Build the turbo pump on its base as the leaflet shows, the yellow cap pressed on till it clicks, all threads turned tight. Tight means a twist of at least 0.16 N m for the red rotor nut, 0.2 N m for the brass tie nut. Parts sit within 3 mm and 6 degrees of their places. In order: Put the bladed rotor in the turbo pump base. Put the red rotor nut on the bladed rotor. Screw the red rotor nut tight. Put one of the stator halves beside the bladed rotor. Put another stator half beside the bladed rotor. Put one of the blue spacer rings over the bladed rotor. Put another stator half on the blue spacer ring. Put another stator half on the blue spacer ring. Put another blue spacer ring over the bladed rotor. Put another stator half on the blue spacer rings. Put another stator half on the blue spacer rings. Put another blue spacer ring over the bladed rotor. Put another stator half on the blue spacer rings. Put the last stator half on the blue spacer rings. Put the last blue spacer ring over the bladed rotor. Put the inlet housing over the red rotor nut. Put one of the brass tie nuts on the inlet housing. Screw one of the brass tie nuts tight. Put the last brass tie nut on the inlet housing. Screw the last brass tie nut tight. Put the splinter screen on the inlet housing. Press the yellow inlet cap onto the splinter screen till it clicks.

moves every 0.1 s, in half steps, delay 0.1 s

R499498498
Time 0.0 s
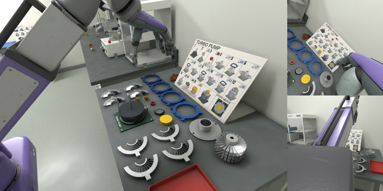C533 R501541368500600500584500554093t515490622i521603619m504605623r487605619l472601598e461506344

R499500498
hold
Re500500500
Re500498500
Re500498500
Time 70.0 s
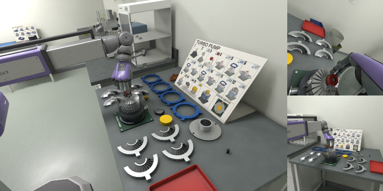C533 R473592401500600500479500402029t515525622i525568623m507569622r493529566l483530557e452542419

R497498500500398500500m499499500r499502507l500501506
R497498500500386500500r500501505
R497498500500382500500r500501503l500501502
R498498497500382497500r500501503l500501502
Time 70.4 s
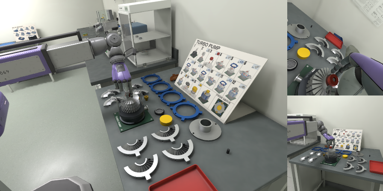C533 R473592402499600500536500407032t515524622i524571623m506571623r492530574l483531565e437542415

R498498497500382497500l500501505
R498498497500382497500
R499498498502382499500r500500501l500501502
R499496498503382498500l500500502
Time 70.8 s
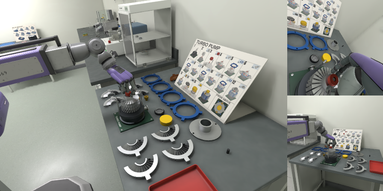C533 R473592401499600499592501461032t515524622i524571623m506570623r492531578l482532569e423543401

R499496498503384498500
R499498496503382498500l500500501
R500498497503382498500
R500498497504382499500i500499500
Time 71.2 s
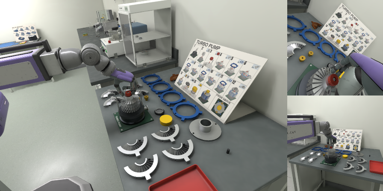C533 R472592401499600498593501538032t515524622i524571623m506570623r492531578l482532570e424542383

R502496499503380500500t500503500i500496500m500497500
R502498499503382500500t500504500i500494500m500496500
R502498499503410500500t500504500i499494500m500496500
R499498498504452502500t500504500m500496500
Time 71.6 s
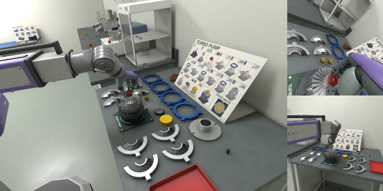C533 R473592401501600499538501593027t515526622i524568623m506568623r492531578l482532570e440542373

Rt500508498i499495499m500497499r500500499
Rt502524490i498486496m500489495r500499496l501500497
Rt505537481i497478493m499481491l501499496
R499498498500500500500t505539479i497476492m499480491r500499496
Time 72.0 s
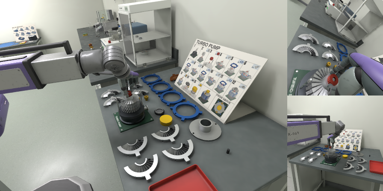C533 R473592401500600500518500598021t515529621i524565623m506565622r492531578l482532569e446543371

R500496500t506540478i496475491m499479490r500499496l501499496
Rt505538479i496476492r500499496l501500496
Rt504535482i498479493m500483492r500499496
R500498500500528500500t501530486i501481495m501488495r500499496l501500496
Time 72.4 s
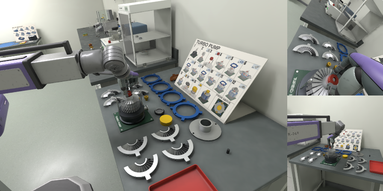C533 R473592401500600500517500598018t518530621i520565623m504562622r492530573l483531564e446543371

R499498498500570500500t498523491i497487497m502491497r500499496l501500496
R497498500500604500500t497517494i497490498m501494498r500499496
R500498500499616498500t498512496i498492498m501495498r500499496l500500497
R502498499499618498500t502509497i499495499m500496498r500500496
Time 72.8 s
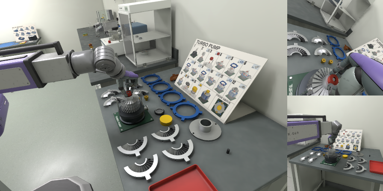C533 R473592401500600500545500589019t515530621i524563623m506564623r492529569l484531560e436543373

R502500496499616498500t504505499i499499500m500497499
R500500497499616498500t506507498i499497499m500495498l500500501
R499498498499618498500t506512496i498493498m500493497r500501498
R498498501499618498500t507520493i497487497m500490496
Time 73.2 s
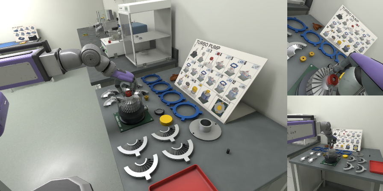C533 R473592401499600500598501522021t512529621i525565623m506565623r492528565l483531557e422543386

R500498500497618500500t506529488i497482495m499485494
R499500498497618500500t509534484i496480494m499482492l501500500
R500500500498618501500m499484493r499500498
R500500500498620501500t515529486i496483494m499487494
